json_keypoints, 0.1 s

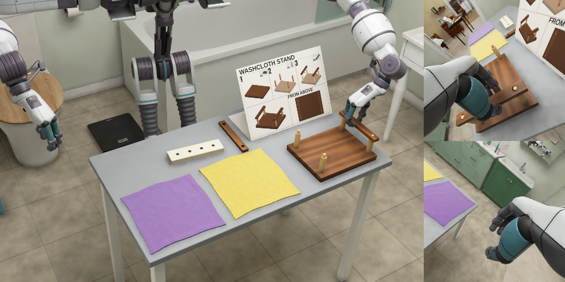R 575 -540 1116, 0 1 -100, 92 39 0, 39, tips 21 29 153, 34 88 155, 9 89 154. L 552 619 920, 0 0 -100, -20 98 0, 24, tips 20 -34 153, 34 -78 155, 9 -78 154. Base. Camera 1981 -495 2221, -72 26 -64, 32 95 2
{"right": {"points": [575.6, -541.1, 1236.2, 547.7, -552.0, 1116.2, 602.4, -528.8, 1116.1], "thumb": [21.4, 28.5, 153.2], "index": [33.6, 87.7, 154.6], "middle": [8.9, 89.0, 154.1]}, "left": {"points": [551.6, 619.9, 1039.5, 547.4, 640.9, 919.4, 556.0, 597.8, 919.6], "thumb": [20.5, -33.7, 153.3], "index": [33.9, -77.7, 155.4], "middle": [8.8, -78.2, 154.0]}, "base": [0.0, 0.0, 0.000]}

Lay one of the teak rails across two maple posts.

{"right": {"points": [566.0, -497.6, 1223.2, 539.2, -509.1, 1103.2, 591.7, -484.6, 1103.1], "thumb": [21.4, 29.0, 153.2], "index": [33.6, 86.8, 154.7], "middle": [8.9, 87.7, 154.1]}, "left": {"points": [550.6, 620.5, 1054.5, 546.5, 641.9, 934.4, 555.3, 597.9, 934.7], "thumb": [20.6, -33.3, 153.0], "index": [33.9, -78.3, 155.2], "middle": [8.7, -79.0, 153.8]}, "base": [0.1, 0.1, 0.000]}
